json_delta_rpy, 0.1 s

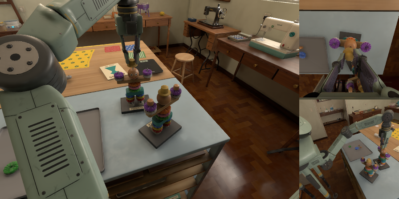R 728 -230 1106, 0 0 -100, -18 -98 0, 23. Base. Camera 230 -40 1338, 67 -37 -64, -48 -88 0

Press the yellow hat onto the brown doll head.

{"arm": {"position": {"x": 2.2, "y": -1.1, "z": -3.4}, "rotation": {"roll": 0.1, "pitch": 0.5, "yaw": -0.1}, "grip": 0.11}}
